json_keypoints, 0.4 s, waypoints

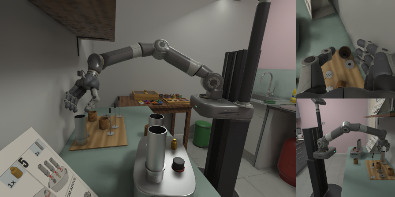R 791 261 204, 12 61 -78, 98 -19 0, 62, tips 0 -44 176, 30 41 178, 0 42 178, -30 41 178. Base. Camera 446 896 419, 2 -97 -24, -100 -3 4
{"arm": {"points": [776.8, 188.1, 298.3, 750.2, 268.9, 204.1, 831.2, 253.5, 204.1], "thumb": [0.0, -43.7, 175.9], "index": [30.3, 41.3, 178.0], "middle": [0.0, 42.0, 178.3], "ring": [-30.3, 41.3, 178.3]}, "base": [0.0, 0.0, 0.000]}

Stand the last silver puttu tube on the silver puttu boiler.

{"arm": {"points": [776.4, 189.8, 231.0, 749.6, 269.7, 136.1, 830.6, 254.4, 136.1], "thumb": [0.0, -43.8, 175.5], "index": [30.3, 41.1, 178.2], "middle": [0.0, 42.0, 178.5], "ring": [-30.3, 41.6, 178.4]}}
